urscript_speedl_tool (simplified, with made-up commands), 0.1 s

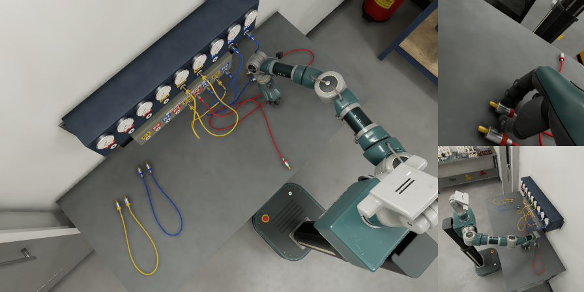R 244 1307 530, 10 99 3, 57 -4 -82, 16, tips 15 27 124, 24 56 126, 7 60 125, -10 40 66, -21 40 59. Base. Camera 1322, 0 97 22, 100 0 0

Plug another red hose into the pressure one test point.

speedl(in_tool([0.000, 0.000, 0.000, 0.00, 0.00, 0.00]), a=5)
rq_move(220)
set_thumb([0.000, 0.000, 0.000])
set_index([0.000, 0.015, -0.003])
set_middle([0.000, -0.017, 0.001])
set_ring([0.000, 0.000, 0.000])
set_little([0.000, 0.000, 0.000])
set_base([0.000, 0.000, 0.00])
